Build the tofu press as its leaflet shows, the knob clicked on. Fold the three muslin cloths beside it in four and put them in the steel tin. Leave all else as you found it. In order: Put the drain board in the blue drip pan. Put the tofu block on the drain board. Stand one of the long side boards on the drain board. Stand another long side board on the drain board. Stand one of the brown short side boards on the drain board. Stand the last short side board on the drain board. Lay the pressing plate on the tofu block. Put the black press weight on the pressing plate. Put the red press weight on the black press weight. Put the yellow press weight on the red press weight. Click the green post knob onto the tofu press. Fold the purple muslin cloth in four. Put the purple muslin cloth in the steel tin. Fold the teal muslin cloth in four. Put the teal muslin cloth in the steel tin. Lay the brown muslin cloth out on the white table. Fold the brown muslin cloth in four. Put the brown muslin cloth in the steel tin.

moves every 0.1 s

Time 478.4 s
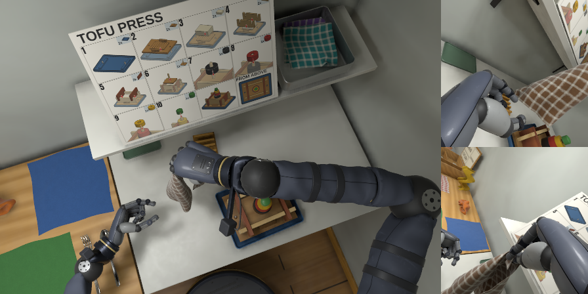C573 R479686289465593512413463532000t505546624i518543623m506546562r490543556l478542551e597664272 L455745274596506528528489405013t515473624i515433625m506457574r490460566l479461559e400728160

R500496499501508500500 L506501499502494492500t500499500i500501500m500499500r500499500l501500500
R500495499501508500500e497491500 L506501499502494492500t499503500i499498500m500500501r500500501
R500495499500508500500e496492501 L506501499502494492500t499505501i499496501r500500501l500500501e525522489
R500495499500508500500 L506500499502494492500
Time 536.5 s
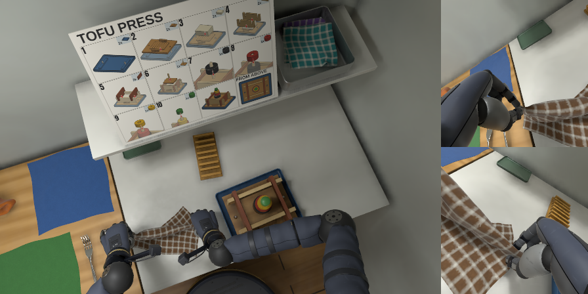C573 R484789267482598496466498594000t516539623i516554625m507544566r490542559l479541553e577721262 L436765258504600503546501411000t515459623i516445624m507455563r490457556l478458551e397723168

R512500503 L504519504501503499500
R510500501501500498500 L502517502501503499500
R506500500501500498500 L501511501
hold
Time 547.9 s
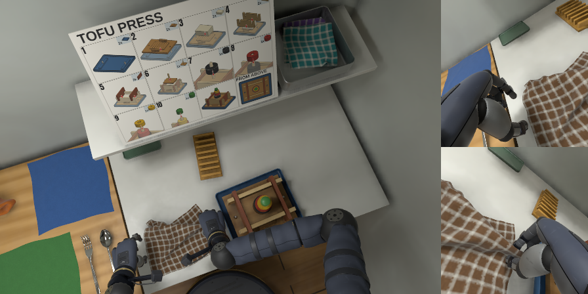C573 R491790268494600500470498595000t515539623i516554625m507544566r490542559l479541553e578719262 L442777248515598509534503406027t515482624i515424626m506456574r490460566l479461560e396724154

L501505502500501500500t500498500i500502500
L501510505500502499500t500499500i500501500
L501513508500503498500t500494499i500505499m500500499l500500499
L501514509500503498500t500498500i500502500m500500501l499500500
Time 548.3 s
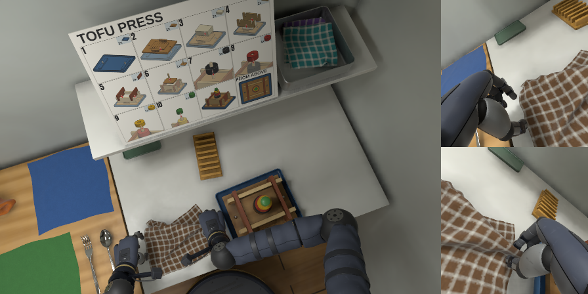C573 R491790268494600500470498595000t515539623i516554625m507544566r490542559l479541553e578719262 L442782251518598508531503405023t515479624i515427625m506457574r490460566l479461559e397725156

L501514508500503498500t500496500i500504500m500500499e502502507
L501514507500503499500t500502500i500499500m500500501e501501507
L501511505t500501500i499500500l501500500
L501509503t500501500i500499500l501500500
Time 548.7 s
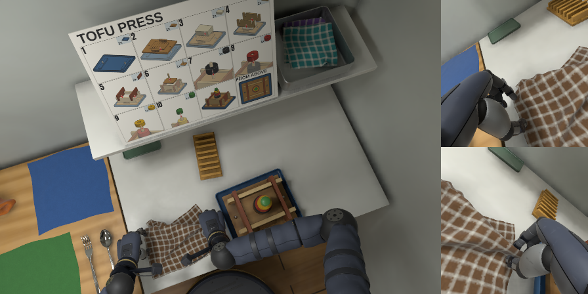C573 R491790268494600500470498595000t515539623i516554625m507544566r490542559l479541553e578720262 L443787253519598508528502404023t515479624i515427625m506457574r490460566l479461560e397726158

L501508501
L501507500500500499500i500501500
L500507500
L500507500
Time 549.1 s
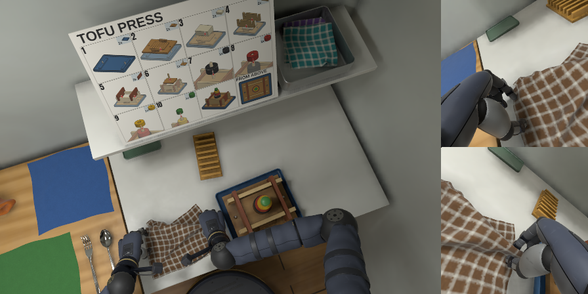C573 R491790268494600500470498595000t515539623i516554625m507544566r490542559l479541553e578719262 L443790254520598508528502404022t515479624i515427625m506457574r490460566l479461560e399727158

L501507500
L500507500
hold
hold
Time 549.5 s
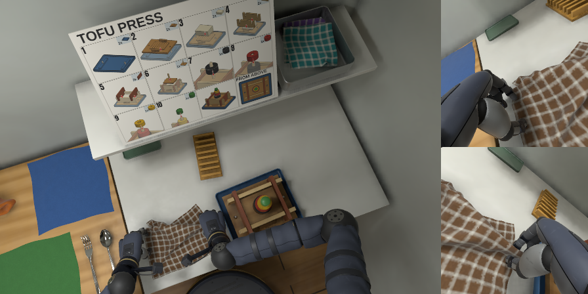C573 R492790268494600500470498595000t515539623i516554625m507544566r490542559l479541553e578719262 L443791254520598508528502404022t515479624i515427625m506457574r490460566l479461560e399727159

L500506500t500498500i500504499m500500499
Lt501494500i501508499m500500497r500500497l500500498
Lt501491499i501509498l501500497
Lt501485497i501512497m500500497r500500497
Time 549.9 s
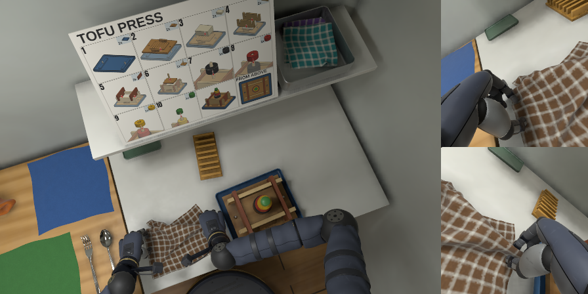C573 R492790268494600500470498595000t515539623i516554625m507544566r490542559l479541553e578720262 L443791254520598507528501404014t516475624i516435624m506457572r490460563l479461557e399727159

Lt501483496i502513496m500500497r500500497l501499497
Lm500500497r500500497
Lt499495500i500504500m500500497l500500498
R500500500 Lt499503502i499498502m500500497r500500497l500500498
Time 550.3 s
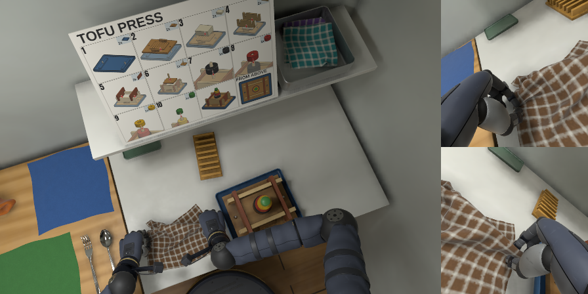C573 R491790268494600500470498595000t515539623i516554625m507544566r490542559l479541553e578720262 L443792254520598508528502404000t517461621i517445622m506457568r490460560l479461555e399728159

Lt499505502i499496502m500500497l500500498
Lt498505502i499497502
Lt498507502i499496501m500500501r500500501l500500501
Lt498508503i499494502m500500505r500500502
